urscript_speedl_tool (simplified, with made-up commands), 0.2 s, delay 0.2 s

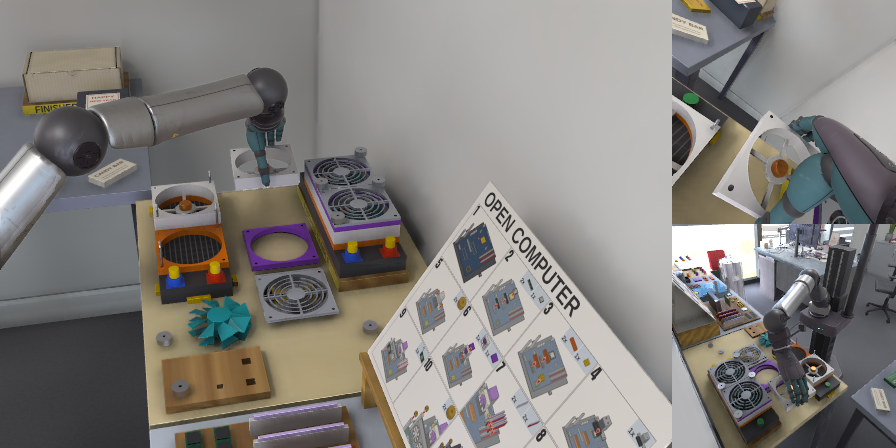R -127 745 1366, 8 100 4, -20 -3 98, 96, tips 15 -19 119, 21 114 120, 4 112 121, -12 111 119, -28 105 101. Base. Camera 848, 1 54 84, 100 -2 0

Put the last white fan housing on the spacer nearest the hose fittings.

speedl(in_tool([0.055, -0.093, -0.018, 0.04, 0.00, 0.71]), a=5)
rq_move(0)
set_thumb([-0.006, -0.001, -0.004])
set_index([0.000, 0.000, 0.000])
set_middle([0.000, 0.000, 0.000])
set_ring([0.000, 0.000, 0.000])
set_little([0.000, 0.000, 0.000])
set_base([0.000, 0.000, 0.00])
